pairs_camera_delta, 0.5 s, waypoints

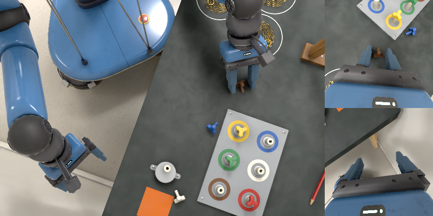R -189 155 790, 26 47 85, -68 71 -18, 94. L 197 -60 801, 15 71 69, -97 23 -3, 41. Camera 1608, 1 -12 -99

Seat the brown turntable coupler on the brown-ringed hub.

R: position x=+0 y=+0 z=+0 | L: position x=-1 y=+0 z=+2 rotation rx=+0.1 ry=-0.1 rz=+0.3 grip=-17
